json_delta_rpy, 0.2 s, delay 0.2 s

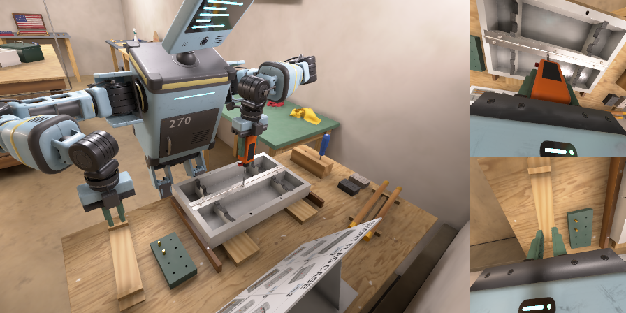R 410 -381 158, 1 0 -100, 0 100 0, 17. L 418 46 238, 1 0 -100, 0 100 0, 42. Base. Camera 918 -407 643, -66 53 -54, 59 80 6

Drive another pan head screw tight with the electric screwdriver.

{"left": {"grip": 0.29}}
